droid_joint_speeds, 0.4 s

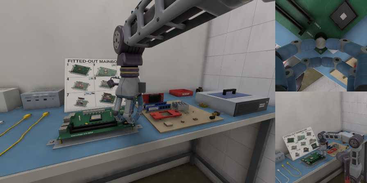R joints -12 -8 105 0 83 57, 636 73 37, 0 0 -100, 70 -71 0, 14, tips 18 -15 130, 18 15 131, -18 6 130, -18 -6 130. Torso joints 39. Base. Head -19 12. Camera 305 160 214, 92 -32 -21, -32 -95 0

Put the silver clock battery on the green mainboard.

[0.00, 0.00, 0.04, 0.00, -0.05, 0.00, 1.00, 0.000, 0.000, 0.000, 0.000, 0.000, 0.000, 0.000, 0.000, 0.000, 0.000, 0.000, 0.000, 0.000, 0.000, 0.000, 0.000, 0.00, 0.00]
